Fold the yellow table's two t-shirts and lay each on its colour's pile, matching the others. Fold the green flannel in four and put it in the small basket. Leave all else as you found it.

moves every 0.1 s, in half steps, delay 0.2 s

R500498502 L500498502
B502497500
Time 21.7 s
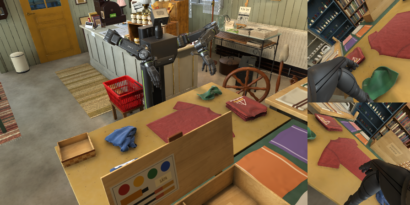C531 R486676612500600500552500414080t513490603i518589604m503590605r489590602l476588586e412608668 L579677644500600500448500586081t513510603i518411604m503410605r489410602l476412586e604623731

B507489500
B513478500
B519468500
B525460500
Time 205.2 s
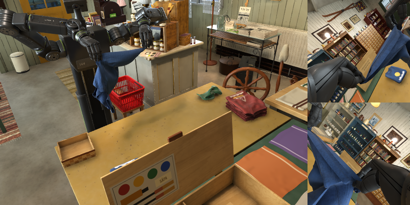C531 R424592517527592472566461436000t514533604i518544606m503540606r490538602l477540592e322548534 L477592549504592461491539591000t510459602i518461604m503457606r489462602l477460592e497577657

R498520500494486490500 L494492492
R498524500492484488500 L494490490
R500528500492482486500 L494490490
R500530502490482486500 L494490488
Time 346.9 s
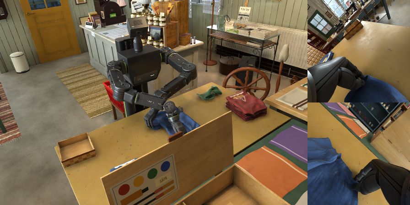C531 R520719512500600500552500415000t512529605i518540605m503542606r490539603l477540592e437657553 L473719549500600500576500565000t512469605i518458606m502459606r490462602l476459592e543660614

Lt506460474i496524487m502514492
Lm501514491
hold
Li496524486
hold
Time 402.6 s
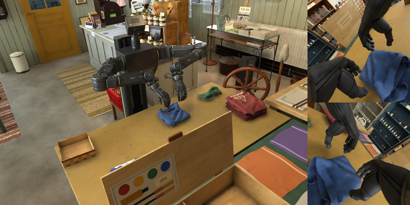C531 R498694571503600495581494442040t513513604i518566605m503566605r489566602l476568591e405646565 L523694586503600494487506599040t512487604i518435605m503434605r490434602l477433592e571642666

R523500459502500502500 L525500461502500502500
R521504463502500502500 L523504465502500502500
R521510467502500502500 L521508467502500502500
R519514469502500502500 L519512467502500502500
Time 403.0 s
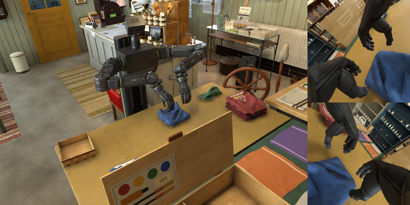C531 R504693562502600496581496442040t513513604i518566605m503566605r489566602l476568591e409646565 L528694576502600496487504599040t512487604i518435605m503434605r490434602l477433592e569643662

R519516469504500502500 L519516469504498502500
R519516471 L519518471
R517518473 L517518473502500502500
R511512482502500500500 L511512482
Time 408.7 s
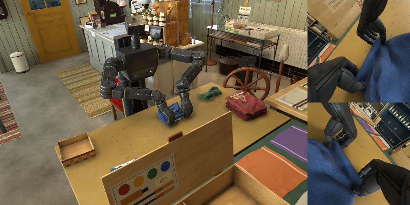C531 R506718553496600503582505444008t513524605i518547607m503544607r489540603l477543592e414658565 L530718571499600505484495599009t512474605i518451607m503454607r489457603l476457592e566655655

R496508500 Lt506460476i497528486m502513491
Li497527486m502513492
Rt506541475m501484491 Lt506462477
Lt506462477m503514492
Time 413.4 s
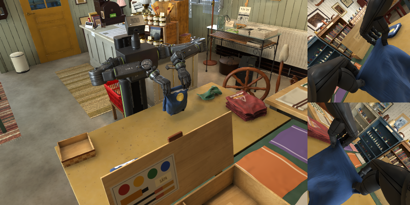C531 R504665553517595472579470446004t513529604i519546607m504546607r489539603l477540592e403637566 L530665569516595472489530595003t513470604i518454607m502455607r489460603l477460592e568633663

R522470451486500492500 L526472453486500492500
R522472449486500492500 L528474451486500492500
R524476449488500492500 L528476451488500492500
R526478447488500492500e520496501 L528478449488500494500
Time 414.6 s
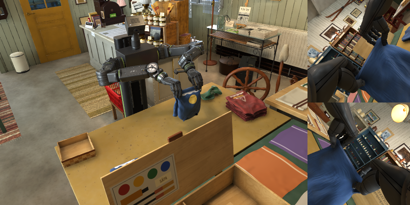C531 R518655525528584454574451454004t513530604i519546607m504546608r489540603l477540592e413638566 L544655540528584454494550587003t513470604i518454607m502455607r489460603l477460592e561634651

R524494453490500494500 L528494455490500496500e477506469
R522494455 L525496457492498496500
R513496468494500496500t506540476 L519496471
L508496488496500498500
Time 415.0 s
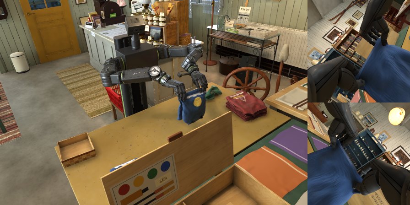C531 R523654516530581450572446457004t513530604i519547607m502546608r489540603l477540592e419639566 L549654531530581450496554584003t513470604i518453607m502455607r489460603l477460592e557636646

hold
hold
hold
hold
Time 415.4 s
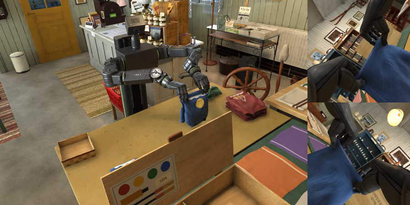C531 R524654513531580449572445458003t513530604i519547607m502546608r489540603l477540592e422640566 L550654528531580448496555583003t513470604i518453607m502455607r489460603l477460592e555636644

Ri496470484 L502498502
hold
hold
hold
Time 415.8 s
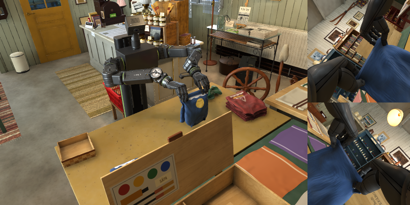C531 R524654513531580449572445458003t513530604i519547607m502546608r489540603l477540592e422640566 L550654528531580448496555583003t513470604i518453607m502455607r489460603l477460592e555636644

hold
hold
hold
hold
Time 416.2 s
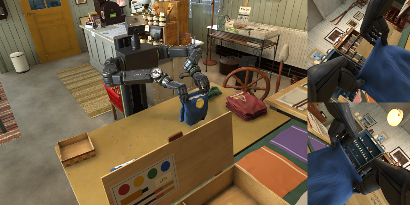C531 R524654513531580449572445458003t513531604i518547607m502546608r489540603l477540592e422640566 L550654528531580448496555583003t513470604i518453607m502455607r489460603l477460592e555636644

hold
hold
hold
hold
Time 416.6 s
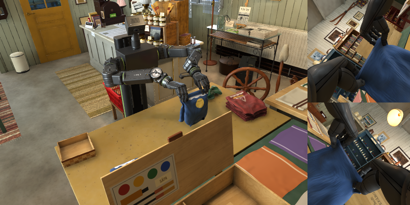C531 R524654513531580449572445458003t513531604i518547607m502546608r489540603l477540592e422640566 L550654528531580448496555583003t513470604i518453607m502455607r489460603l477460592e555636644

hold
hold
hold
hold
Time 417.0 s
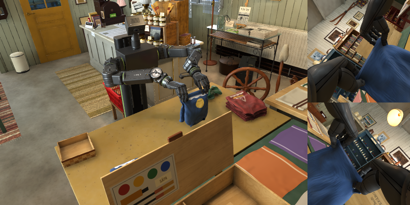C531 R524654513531580449572445458003t513531604i518547607m502546608r489540603l477540592e422640566 L550654528531580448496555583003t513470604i518453607m502455607r489460603l477460592e555636644

B500499500
B502495499
B504486498
B507476498
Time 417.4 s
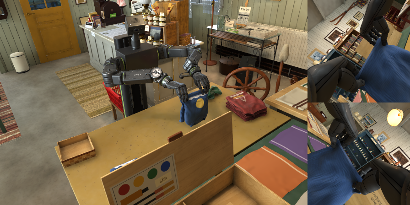C531 R524654512531580449572445458003t513531604i518547607m502546608r489540603l477540592e422640566 L550654528531580448496555583003t513470604i518453607m502455607r489460603l477460592e555636644

B509467497
B511459495
B513452495
B515446495
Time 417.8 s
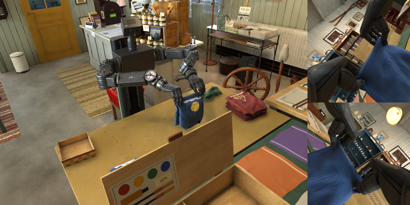C531 R515654503531580448571445457003t513531604i518547607m502546608r489540603l477540592e414640559 L541654518530580448497555583003t513470604i518453607m502455607r489460603l477460592e548636636

B516442494
B517439493
B518436493
B518435493
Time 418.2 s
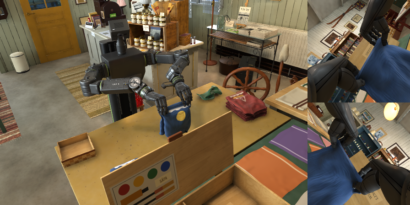C531 R494654483530580448571445456003t513531604i518547607m502546608r489540603l477540592e395640542 L520654498529580447498555583003t513469604i518453607m502455607r489460603l477460592e530636617

B518436493
B517438493
B516441493
B515446494
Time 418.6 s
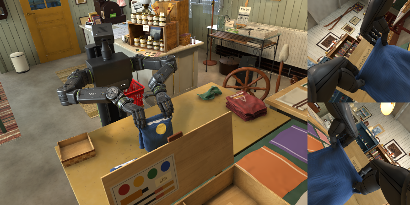C531 R469654461529580447570445454003t513530604i518547607m502546608r489540603l477540592e372640522 L495654475528580447500555583003t513469604i518453607m502455607r489460603l477460592e509636593

B514452495
B511459496
B509467497
B507476497
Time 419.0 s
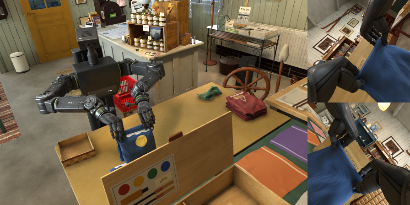C531 R448654443528580447569445453003t513530604i518547607m502546608r489540603l477540592e351640505 L475654457527580446502555583003t513469604i518453607m502455607r489460603l477460592e490636574

B504485498
R502496504
hold
hold
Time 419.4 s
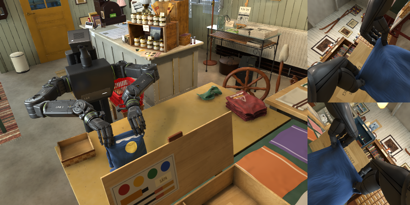C531 R440654436528580447568445453003t513530604i518547607m502546608r489540603l477540592e342640497 L467654449527580446502555583003t513469604i518453607m502455607r489460603l477460592e481636565

hold
hold
hold
hold
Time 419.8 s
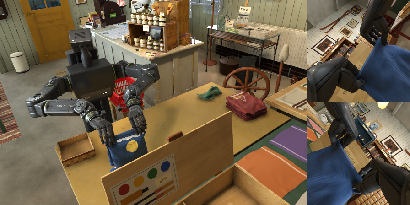C531 R441653437528580446569445453003t513530604i518547607m502546608r489540603l477540592e342640497 L468653451527580446502556583003t513469604i518453607m502455607r489460603l477460592e480636565

hold
R500498504 L500498504
hold
hold
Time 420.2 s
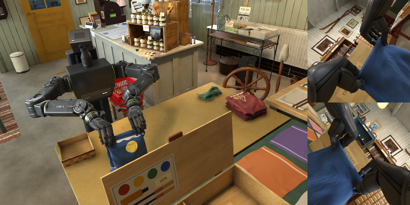C531 R440654436528580446569445453003t513530604i518547607m502546608r489540603l477540592e342640497 L467654450527580446502555583003t513469604i518453607m502455607r489460603l477460592e480636565

hold
hold
hold
hold
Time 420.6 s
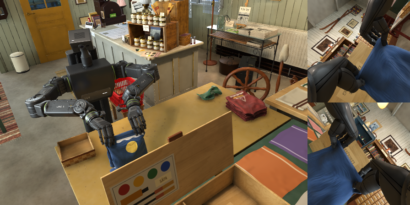C531 R440654436528580446568445453003t513530604i518547607m502546608r489540603l477540592e342640497 L467654450527580446502555583003t513469604i518453607m502455607r489460603l477460592e480636565

hold
hold
hold
hold
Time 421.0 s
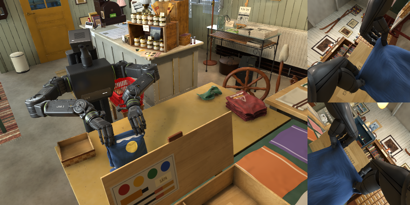C531 R440654436528580446568445453003t513530604i518547607m502546608r489540603l477540592e342640497 L467654450527580446502555583003t513469604i518453607m502455607r489460603l477460592e480636565

R504498492 L506498492
R511500480498500500500 L515500482498500498500
R517502473496500498500 L519502475496500498500
R517504471 L521504473
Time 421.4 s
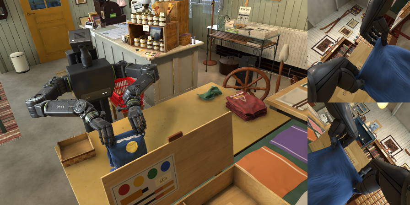C531 R441653436528580446568444453003t513530604i518547607m502546608r489540603l477540592e342640497 L468653449527580446502555583003t513469604i518453607m502455607r489460603l477460592e480636565

R517504473496500498500 L519504473496500498500
R515504474496500498500 L519504475496500498500
R515506476496500498500 L517506477494500498500
R515508474496500498500 L519508477
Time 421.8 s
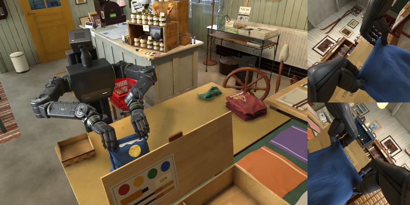C531 R444655430528579445568443454003t513531604i518547607m502546608r489540603l477540592e348641498 L471654444528579445503557582003t513469604i518453607m502455607r489460603l477460592e477638561

R515510476494500498500 L517510479494498498500
R513512476494502498500 L517512479
R511512480494502498500 L515514480494498496500
R511514482 L513514484
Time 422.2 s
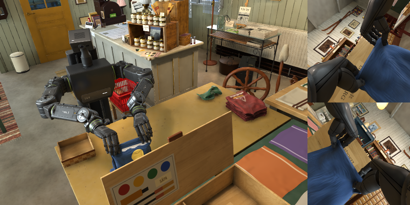C531 R447656425529577443568441455003t513531604i518547607m502546608r489540603l477540592e353643499 L474656439529577443503559581003t513469604i518453607m502455607r489460603l477460592e473640558

R509520482496500498500 L510520486496500498500
R511526484496500498500 L510526486496500498500
R509536484496500498500 L510536486496500498500
R506542486496500498500 L510542486496500498500
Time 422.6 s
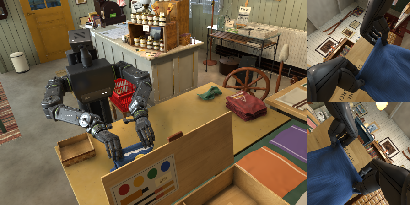C531 R449659421530575441567440456003t513531604i518547607m502546608r489540603l477540592e359645500 L477659435530575441504560580003t513469604i518453607m502455607r489460603l477460592e469643555

R502546490496500498500 L506546490496500498500
R500544496 L502544496
R496540504 L498542508
R491536516 L493538518500500500500
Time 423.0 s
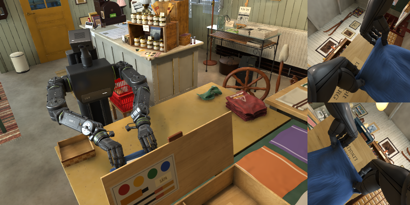C531 R451667418531574440566438458003t513531604i518547607m502546608r489540603l477540592e363649501 L478667432530574440504562578003t513469604i518453607m502455607r489460603l477460592e464648552

R485534528502500500500 L487534530
R479530537e452524484 L483530539502500502500e549516526
R477528543502500502500 L478528545
R474530547502500502500 L476528549502500502500
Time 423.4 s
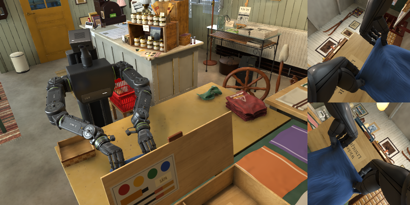C531 R450674420531574440566438457003t513531604i518547607m502546608r489540603l477540592e361654501 L477674434531574440504562578003t513469604i518453607m502455607r489460603l477460592e467652554

R474530545 L478530547
R477530543502500500500 L481528543502500500500
R479528539502500500500 L483530539504500500500
R479530537504500502500 L483530539
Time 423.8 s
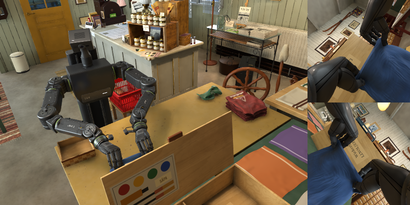C531 R446679428530575441567439457003t513531604i518547607m502546608r489540603l477540592e351659498 L473679442530575441504561579003t513469604i518453607m502455607r489460603l477460592e476655560

R479530535 L483530537502500502500
R481530535 L483530537502500502500
R481530533502500500500 L483528535502500502500e515514517
R481528533 L485528534
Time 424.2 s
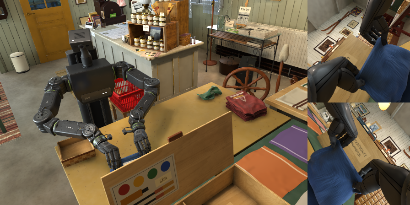C531 R443684434530576442567440456003t513531604i518547607m502546608r489540603l477540592e344663498 L470684448529576442503560580003t513469604i518453607m502455607r489460603l477460592e481659564

R481526531502500502500 L485528534502500500500
R483526531502500502500 L485526534502500500500
R485526530e484510501 L485526532502500502500
R483524529502500500500 L487524530502500502500
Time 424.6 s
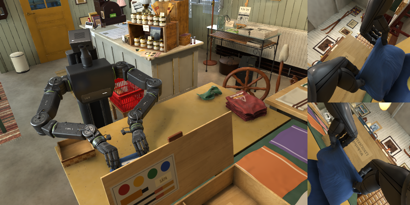C531 R440689439529577443567441455003t513531604i519547607m502546608r489540603l477540592e339668498 L467689453529577443503559581003t513469604i518453607m502455607r489460603l477460592e484662567

R483522527502500500500 L487522530
R485522528502500502500 L487522528502500500500
R485522526502500502500 L489522528502500500500
R485522526 L489522526
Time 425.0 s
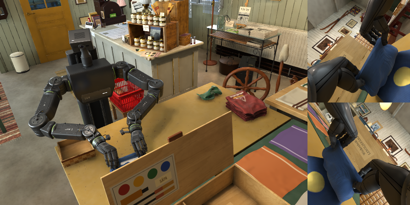C531 R437694445529578444568442455003t513531604i518547607m502546608r489540603l477540592e336670499 L464694459528578444503558581003t513469604i518453607m502455607r489460603l477460592e486665570

R485520526502500500500 L487520526502500502500
R487520524 L489520526
R487518522502500500500 L489518526502500500500
R487518522502500502500 L489520524502500500500
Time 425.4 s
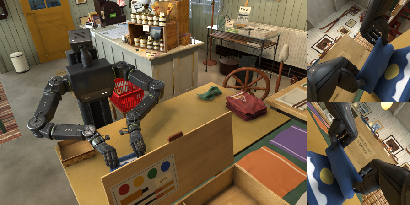C531 R435698449528578445568443454003t513531604i518547607m502546608r489540603l477540592e333672499 L462698463528578445502557582003t513469604i518453607m502455607r489460603l477460592e487668572

R487518522502500502500 L489518522e504504506
R487516522 L491516522502500502500
R491512516 L493510516
hold
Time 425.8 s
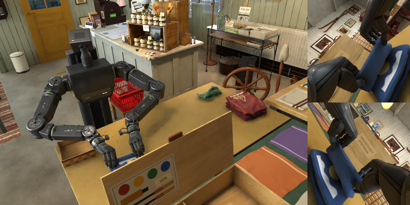C531 R433701453528579446568444453003t513531604i518547607m502546608r489540603l477540592e331675500 L460701467528579445502556583003t513469604i518453607m502455607r489460603l477460592e488670574

hold
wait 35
R496500504 L500502506
R494502506 L498504508498500498500
R492504510498500498500 L496506510
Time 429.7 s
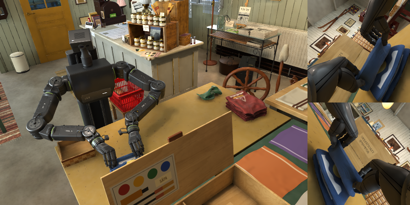C531 R433703454528579446568444453003t513531604i518547607m502546608r489540603l477540592e330676501 L460702468527580446502556583003t513469604i518453607m502455607r489460603l477460592e489670575

R492506510 L494506512496500498500
R492508512496500498500 L494508514
R492510512 L494510514496500498500
R490510512496500498500 L494508514496500498500
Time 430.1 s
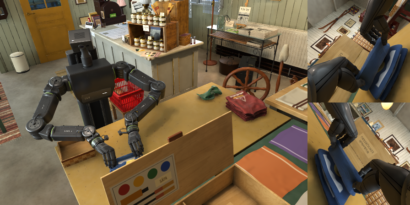C531 R432703455528579445568443454003t513531604i518547607m502546608r489540603l477540592e328677501 L459703469528579445502557582003t513469604i518453607m502455607r489460603l477460592e489671576

R490508512 L494508512496500498500
R490508510496502498500 L494508512
R492506508 L494506510498500498500
L496504508
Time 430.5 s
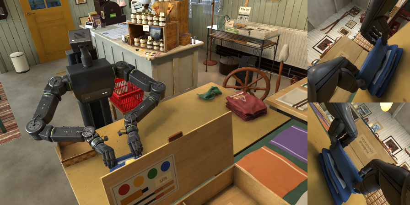C531 R431705457529577444568442455003t513531604i519547607m502546608r489540603l477540592e327679502 L458705471529577443503558581003t513469604i518453607m502455607r489460603l477460592e489673577

hold
hold
hold
Rt506538476i496471485m503482490 Lt505463477i497528485m503516491r501502499l500499500
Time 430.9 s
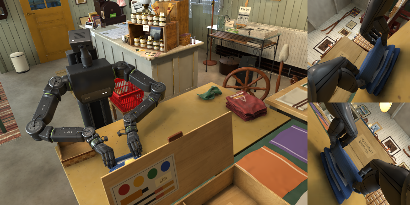C531 R430706458529576443567441455003t513531604i519547607m502546608r489540603l477540592e326680503 L457706472529577443503559581003t513469604i518453607m502455607r489460603l477460592e489674577

R498498502t504527487i498482492m502491494r500505500l499505501 Lt503474487i498517492m502507495r500495500l498494501
Rt501503498i499502498m501509499r499516500l497516501 Lt500498498i500498498m501491499r499486501l498484501
Rt500486500i500514499m501513498r500519500l499521500 Lt499514501i499485500m501486499r500480500l500479500
Rt500482501i501517499m501515498r500517499 Lt497517501i497484498m500484498
Rt499482501i501514498m501511498r501510499 Lt498518501i497486498r501492498
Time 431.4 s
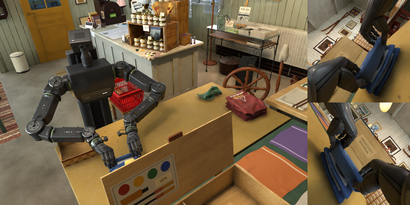C531 R430706458529576443567441455007t513531603i517551607m503551607r488550603l475550593e326680503 L457706472529577443503559581007t515469603i520450606m503449606r488450604l475450593e489674577

Rt500493500i500505499m500505499r501505499l501505499 Lt499507500i498494499m500495499r501495499l501495499
Rt500499500i500499500 Lt500501500i499499500m500499500
Rt500502500 Lt500498500i500502500
hold
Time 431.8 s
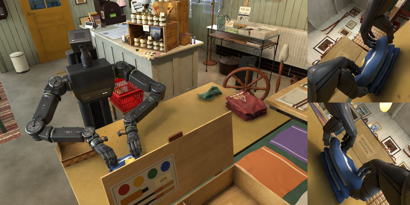C531 R430706458529576443567441455038t513514604i518565605m503564605r489563602l476564592e326680503 L457706472529577443503559581039t512487604i517435605m503436605r489437602l476436592e489674577

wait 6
R496498512 L496496512
R489496522502500502500e492492498 L491496520502500502500
R487492528e488488498 L487492526
R485490528504500502500 L487490528504500502500
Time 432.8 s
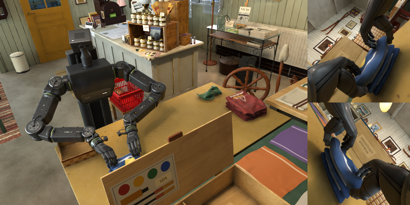C531 R429706459529577443567441455035t513515604i518563606m503564605r489564602l476565592e326680503 L457706473529577443503559581036t512485604i517437605m503436605r490436602l477435592e489674578

R485490526 L485488528
R487486526504500502500 L487488526504500502500
R489482524508500504500 L487482524506500504500
R489478522512500506500 L489478522510498506500
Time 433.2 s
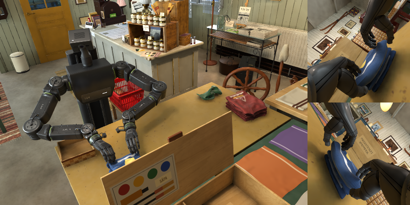C531 R427705463528578444568442454035t513515604i518563606m503564605r489564602l476565592e323678502 L454704477528578444503557582036t512485604i517437605m503436605r490436602l477435592e491673579

R487472522514500508500 L489470522514500506500
R487464522516498509500 L489464522518500509500e508458494
R489458520518500509500 L489458520520500509500
R491454516518500509500 L491456518520500509500
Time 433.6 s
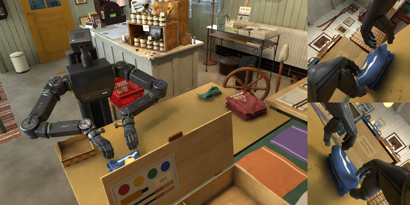C531 R425701467525583450570448450035t513515604i518563606m503564605r489564602l476565592e321675502 L452701481525582449500552585036t512485604i517437605m503436605r490436602l477435592e492671580

R496454512520500511500 L494454512518500509500
R498454508518500511500 L498454508518500511500
R502454504518500509500 L500454502518500511500
R502456500516500509500 L502456500516500509500
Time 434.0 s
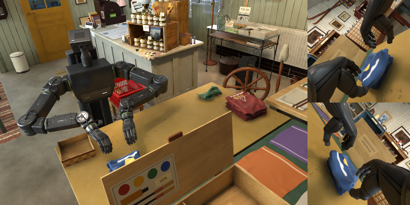C531 R423693470520589460572459445035t513515604i518563606m503564605r489564602l476565592e321669500 L451693484521589460498542591036t512485604i517437605m503436605r490436602l477435592e493663579

R504458498516500509500e518458491 L502458498516500507500
R504460496516500509500e514464492 L502460498516500507500
R504462496514500506500e516470495 L504462494514500506500
R504464494512500506500e520472495 L506464494512500506500
